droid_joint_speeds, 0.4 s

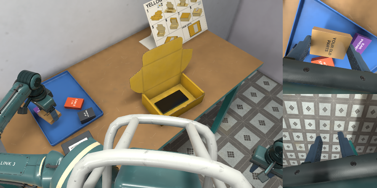R joints 104 48 -107 111 96 -80 60, 430 -194 96, 2 0 -100, -2 100 0, 35. L joints 96 124 -93 107 87 -93 -16, 174 606 93, 0 2 -100, -1 100 2, 78. Torso joints 366. Base. Camera -32 -23 879, 51 37 -78, 58 -82 -1

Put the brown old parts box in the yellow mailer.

[0.01, 0.00, 0.01, 0.00, 0.01, -0.01, 0.00, 0.68, -0.02, -0.42, 0.11, 0.54, 0.14, -0.09, 0.77, 0.35, -0.006, 0.000, 0.000, 0.000]
